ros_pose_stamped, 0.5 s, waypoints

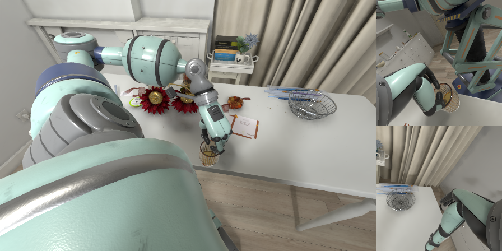R 645 6 347, 0 0 -100, 100 0 0, 96, tips 15 -12 123, 21 106 124, 4 106 125, -13 107 122. L 292 242 78, -1 -3 -100, 7 100 -3, 2, tips 17 -33 106, 19 -57 108, 7 -45 64, -10 -42 58. Camera 92 66 457, 38 56 -74, 82 -57 -1
right_pose: {position: {x: 0.6451, y: 0.0065, z: 0.3472}, orientation: {x: 0.707, y: 0.707, z: -0.001, w: 0.001}}
right_gripper: {position: 0.0960}
right_thumb: {thumb_x: 0.0149, thumb_y: -0.0120, thumb_z: 0.1231}
right_index: {index_x: 0.0211, index_y: 0.1056, index_z: 0.1242}
right_middle: {middle_x: 0.0039, middle_y: 0.1063, middle_z: 0.1253}
right_ring: {ring_x: -0.0126, ring_y: 0.1067, ring_z: 0.1216}
left_pose: {position: {x: 0.2919, y: 0.2423, z: 0.0785}, orientation: {x: -0.033, y: -0.999, z: 0.016, w: 0.003}}
left_gripper: {position: 0.0024}
left_thumb: {thumb_x: 0.0172, thumb_y: -0.0332, thumb_z: 0.1063}
left_index: {index_x: 0.0185, index_y: -0.0567, index_z: 0.1080}
left_middle: {middle_x: 0.0066, middle_y: -0.0446, middle_z: 0.0640}
left_ring: {ring_x: -0.0101, ring_y: -0.0421, ring_z: 0.0576}

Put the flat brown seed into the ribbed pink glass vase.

left_pose: {position: {x: 0.3119, y: 0.2355, z: 0.1428}, orientation: {x: -0.033, y: -0.999, z: 0.015, w: 0.003}}
left_gripper: {position: 0.0271}
left_thumb: {thumb_x: 0.0161, thumb_y: -0.0162, thumb_z: 0.1081}
left_index: {index_x: 0.0165, index_y: -0.0758, index_z: 0.1075}
left_middle: {middle_x: 0.0066, middle_y: -0.0440, middle_z: 0.0729}
left_ring: {ring_x: -0.0100, ring_y: -0.0402, ring_z: 0.0655}
